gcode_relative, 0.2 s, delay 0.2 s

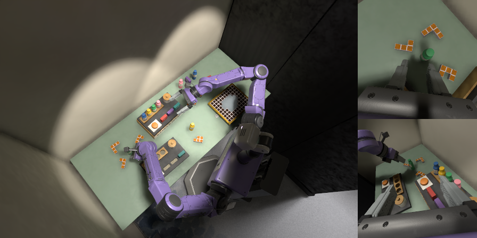R 498 -117 260, 48 75 -45, 80 -58 -11, 94. L 589 223 123, 46 17 -87, 34 -94 0, 41. Base. Camera 264 386 1444, 14 -34 -93, -87 -48 5

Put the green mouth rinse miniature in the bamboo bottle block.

T2 G91 G1 X13.6 Y-2.1 Z0.4 A0.0 B0.3 C-2.4 S38.3
